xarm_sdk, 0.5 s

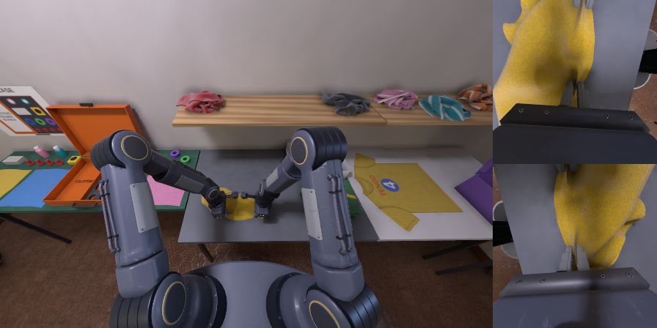R 407 -43 17, 1 21 -98, 100 1 1, 8. L 407 101 17, 1 -21 -98, -100 0 -1, 8. Base. Head 0 48. Camera 51 1 773, 67 0 -74, 0 -100 0
right.set_servo_cartesian([407.0, -43.0, 16.6, 179.5, -12.1, 90.4])
right.set_gripper_position(62)
left.set_servo_cartesian([407.1, 101.1, 17.2, -179.6, -12.3, -89.9])
left.set_gripper_position(62)
base.move(0.0, 0.0, 0.0)
head.move(0.1, 47.9)

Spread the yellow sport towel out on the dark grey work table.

right.set_servo_cartesian([408.1, -42.3, 24.9, 179.8, -12.0, 90.3])
right.set_gripper_position(63)
left.set_servo_cartesian([409.2, 102.3, 25.3, -179.9, -12.2, -89.8])
left.set_gripper_position(63)
base.move(0.0, 0.1, 0.0)
head.move(0.3, 47.9)
